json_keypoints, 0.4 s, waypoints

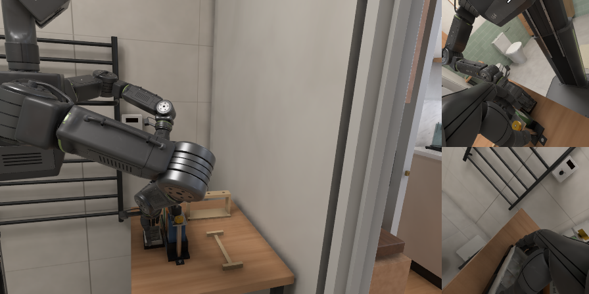R 338 17 25, 7 4 -100, 13 99 5, 81, tips 13 -13 102, 18 88 105, 4 87 105, -10 88 103, -23 81 89. L 412 185 218, 0 1 -100, 49 87 0, 36, tips 13 -15 104, 20 -64 105, 5 -63 105, -8 -34 55, -18 -33 50. Base. Camera 156 -821 517, 45 86 -23, 89 -45 4
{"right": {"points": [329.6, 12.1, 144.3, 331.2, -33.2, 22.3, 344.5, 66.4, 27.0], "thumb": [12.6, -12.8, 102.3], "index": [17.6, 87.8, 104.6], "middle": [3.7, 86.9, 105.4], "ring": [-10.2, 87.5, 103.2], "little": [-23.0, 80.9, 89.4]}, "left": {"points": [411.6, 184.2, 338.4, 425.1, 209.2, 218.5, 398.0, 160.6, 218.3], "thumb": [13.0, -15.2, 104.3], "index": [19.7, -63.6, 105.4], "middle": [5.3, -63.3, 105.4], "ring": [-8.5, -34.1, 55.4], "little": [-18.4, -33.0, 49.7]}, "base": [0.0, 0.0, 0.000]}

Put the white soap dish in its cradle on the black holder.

{"right": {"points": [328.6, 11.6, 142.2, 331.6, -29.6, 20.2, 344.1, 62.9, 25.1], "thumb": [11.5, -5.8, 104.3], "index": [17.4, 79.8, 106.5], "middle": [3.7, 79.9, 106.4], "ring": [-9.7, 84.8, 103.2], "little": [-22.9, 80.9, 89.5]}, "left": {"points": [411.1, 185.1, 338.8, 424.7, 210.1, 218.9, 397.4, 161.3, 218.7], "thumb": [12.9, -15.1, 104.9], "index": [19.7, -63.5, 105.4], "middle": [5.2, -63.3, 105.3], "ring": [-8.4, -34.6, 54.6], "little": [-18.3, -33.4, 49.2]}, "base": [0.0, 0.2, 0.000]}
